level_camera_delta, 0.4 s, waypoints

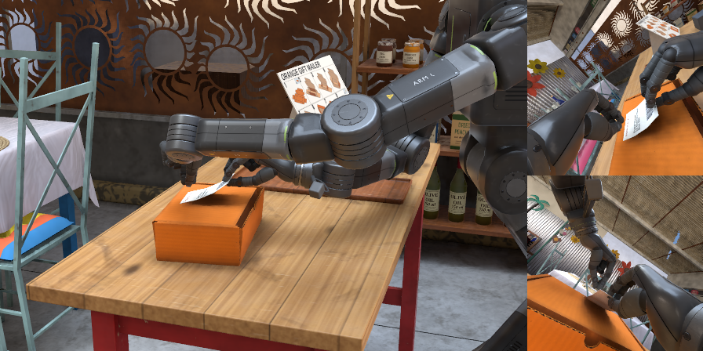R -69 444 1443, -85 51 14, -50 -86 8, 0, tips 14 40 124, 24 51 124, 6 51 125, -10 43 56, -22 42 51. L -153 443 1429, -7 91 41, 17 42 -89, 0, tips 15 -43 123, 24 -49 125, 5 -49 125, -10 -43 56, -22 -42 51. Base. Camera 574, 0 29 96, 100 0 0

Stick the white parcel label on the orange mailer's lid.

R505513500500500497500t500510496i498495498m500494496r500499500l500500500 L506527524500500500501t501488495i498506498m500505498r500500500l501500501 B500501500
